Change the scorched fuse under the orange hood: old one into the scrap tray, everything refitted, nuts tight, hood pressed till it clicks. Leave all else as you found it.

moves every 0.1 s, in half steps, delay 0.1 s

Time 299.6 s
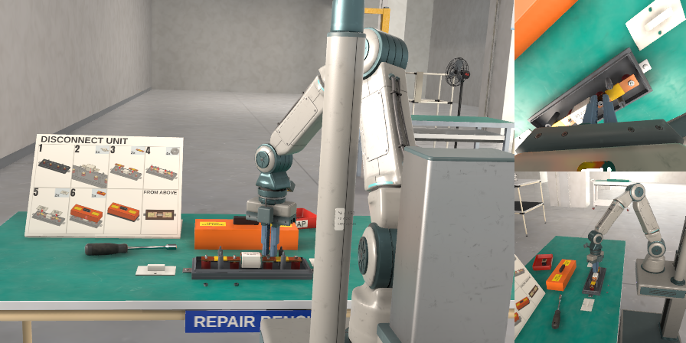C511 R516616576501600500591499458009e561498529

R503500497500546500500
R504500495500588500500
R505500494500610500500
R504500493498616499500
R502500494498616499500
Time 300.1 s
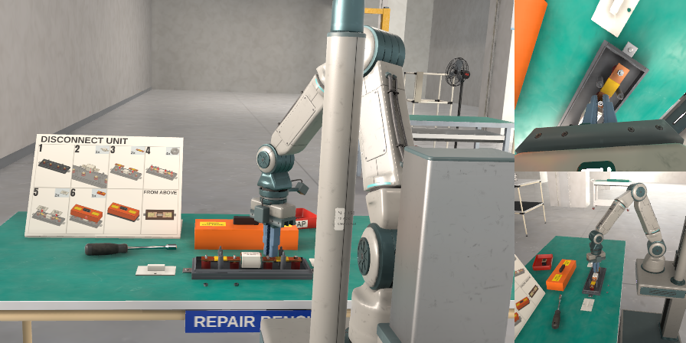C511 R517616576500600500558500418009e558497527

R501500493498616499500
R498502493500616500500
R498502493500616500500
R497502495498614499500
R495502496498608499500
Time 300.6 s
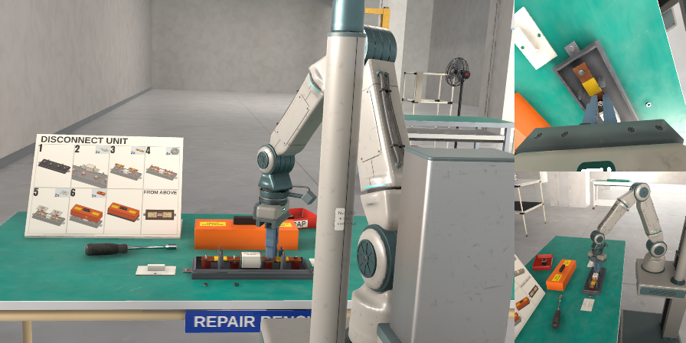C511 R517616574500600500458500409009e553496522

R497500497500570500500
hold
hold
R500500500500500500500
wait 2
R500500500500500500510
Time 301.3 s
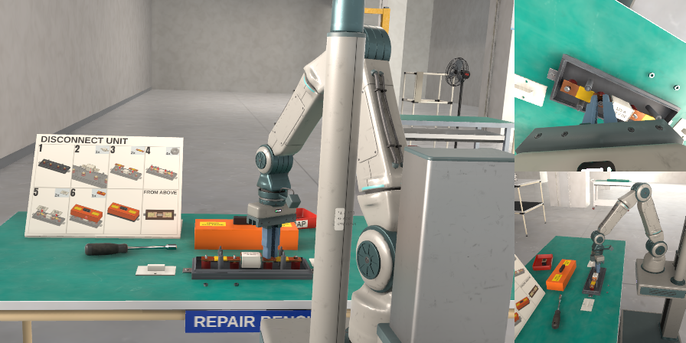C511 R516616573500600500418500442009e551496521

R500500500500500500504
hold
hold
R502500501500492500500
R504500501500454500500
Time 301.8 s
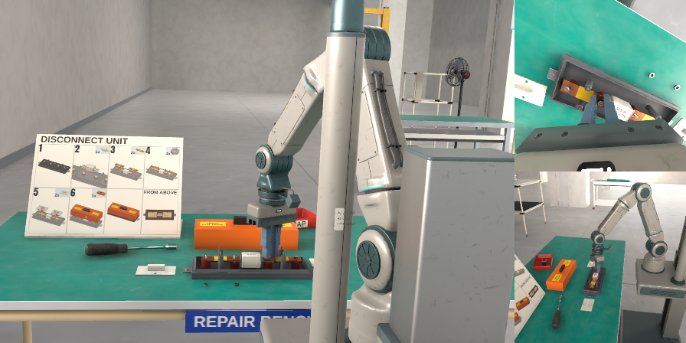C511 R516616573500600500418500442013e551496521

R506500502499414502500
R509500505499394502500
R506500508502390501500
R501500508502390501500
R498500509500390500500
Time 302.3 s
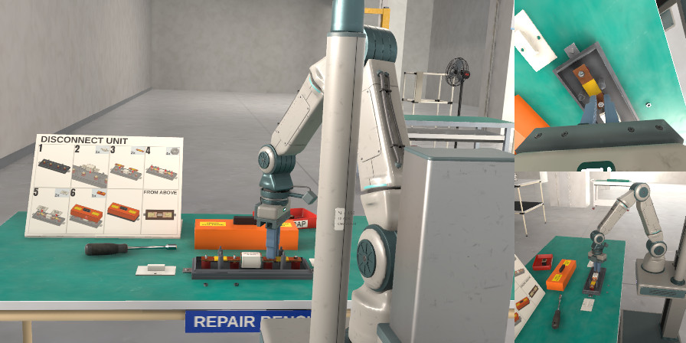C511 R517616574500600500476500403013e554496523

R496500507500390500500
R495500506500388500500
R495500503502388501500
R496500505500396503500
R497500503499424502500
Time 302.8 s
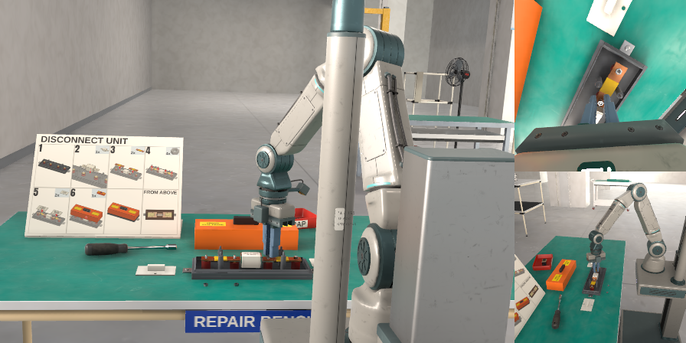C511 R516616576500600500569500428013e559498528

R499500502500458500487
R497500500500482500500
hold
hold
R501500498500510500500
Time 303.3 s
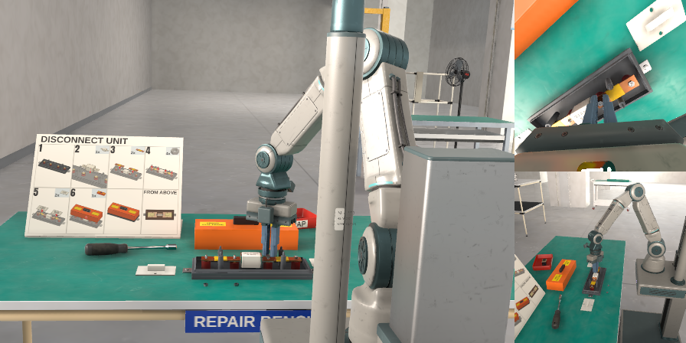C511 R516616576500600499591500459009e561499530

R503500497500548500500
R504500495500588500500
R505500494500610500500
R504500493498616499500
R501500493498616499500
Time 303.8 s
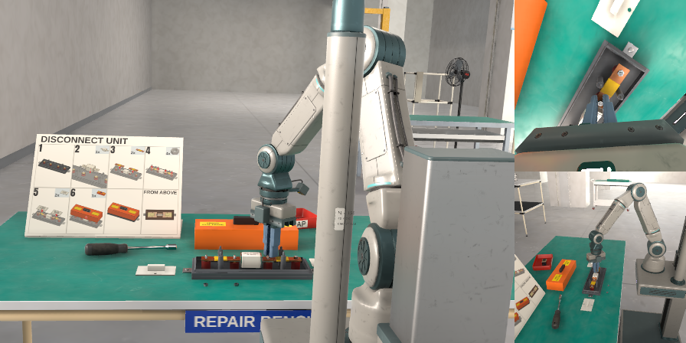C511 R517616576499600500558500418009e559497527

R501500493498616499500
R498500493498616499500
R497500495498616499500
R497500495498614499500
R495500496500608500500
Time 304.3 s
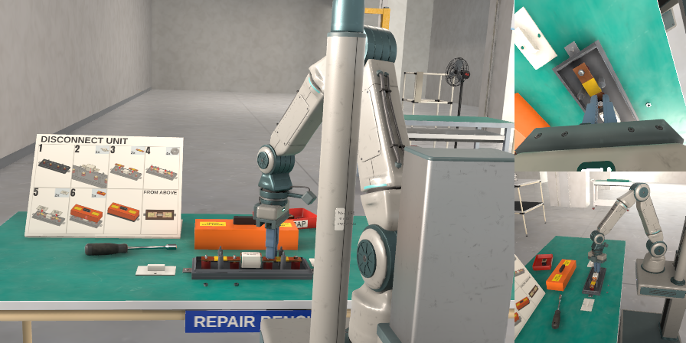C511 R517616574500600500458500409009e553496522

R496500499500570500500
hold
R499500502500504500500
hold
hold
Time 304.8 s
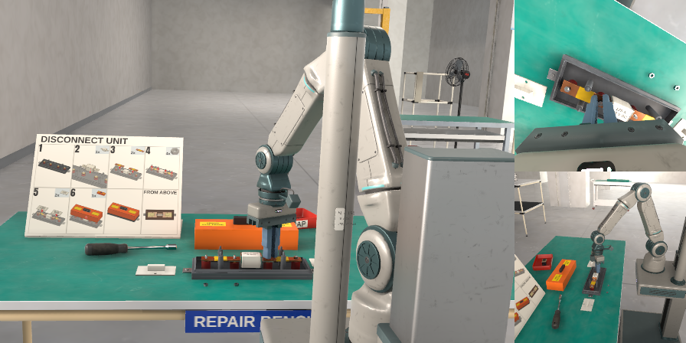C511 R516616573501600500418500442009e551496521

R499500502502498501510
R499500502502498501504
hold
hold
R503500500500492500500
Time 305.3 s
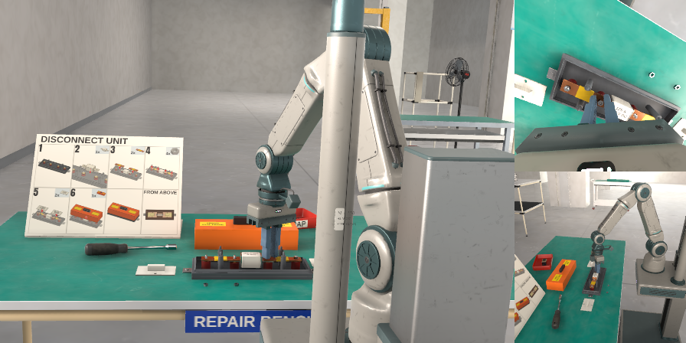C511 R516616573500600500419500442013e551496521

R506500500500456500500
R507500501500416500500
R509500505500394500500
R506500508500388500500
R501500508500388500500
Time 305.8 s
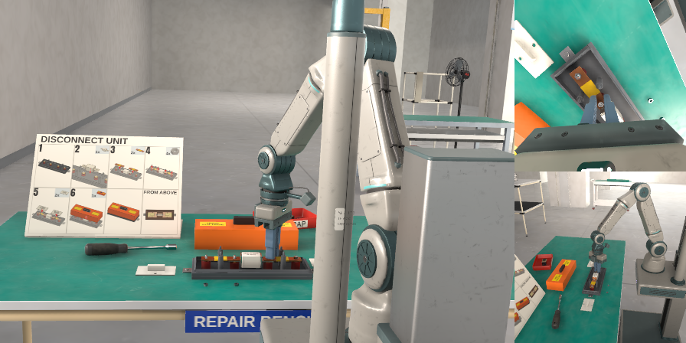C511 R517616574500600500466500406013e553496522

R498500509500390500500
R495500509500390500500
R495500506499388502500
R495500503499388502500
R496500505502396501500
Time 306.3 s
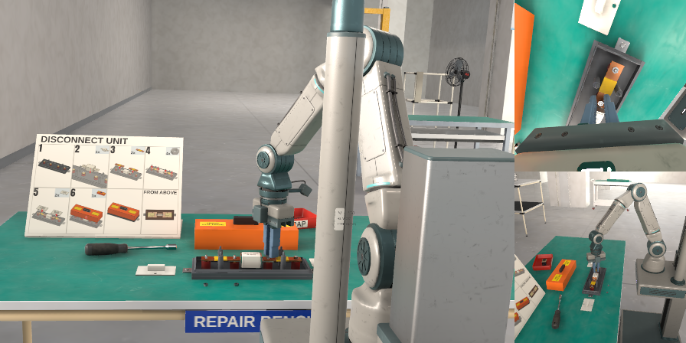C511 R516616575500600499562499421013e558498527

R496500505502426501500
R499500502500458500487
R500500500500482500500
hold
hold
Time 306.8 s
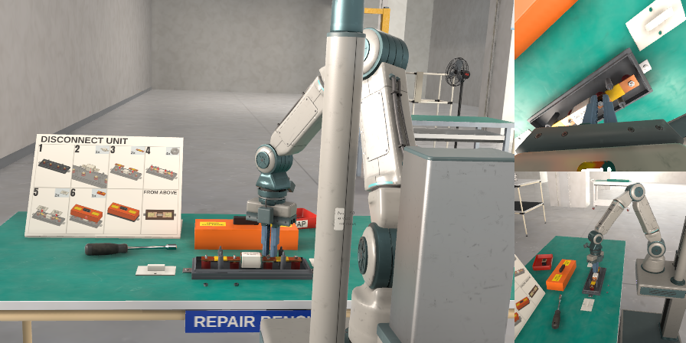C511 R516616576500600500591500459009e561499530

R501500498500508500500
R503500497500546500500
R504500495500588500500
R505500494498612499500
R504500493498616499500
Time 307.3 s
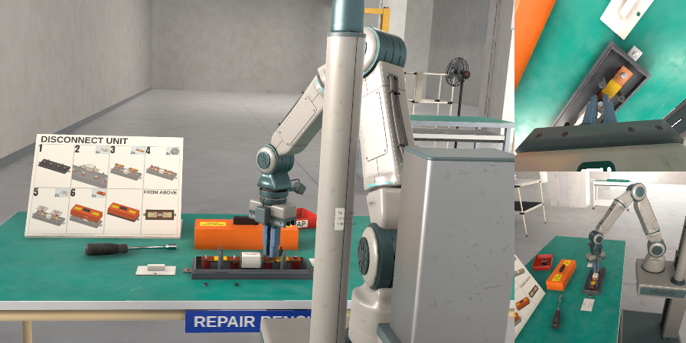C511 R516616576500600500566500425009e560498528

R501500493498616499500
R501500493498616499500
R498500493500616500500
R498500493500614500500
R497500495500614500500
